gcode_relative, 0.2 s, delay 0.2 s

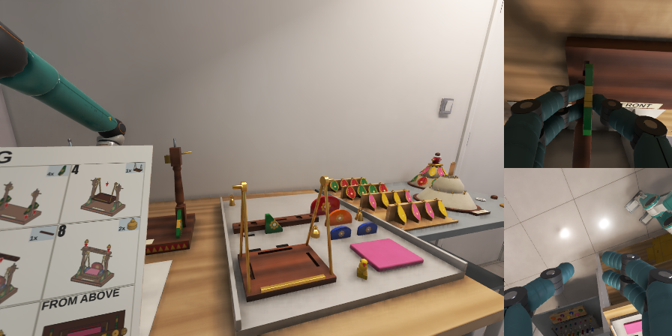R 363 -407 327, 1 1 -100, -65 76 0, 29, tips 0 -24 145, 12 23 146, -12 23 147. L 177 683 96, -25 -42 -87, 85 -52 0, 3, tips 0 10 145, 12 -10 146, -12 -9 146. Base. Head 46 11. Camera 173 67 285, 68 70 -20, 72 -70 0

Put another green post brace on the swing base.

T1 G91 G1 X0.0 Y0.0 Z0.0 A0.0 B0.0 C0.0 S29.8
T2 G91 G1 X-0.6 Y-0.1 Z-0.7 A0.0 B0.0 C0.0 S0.0
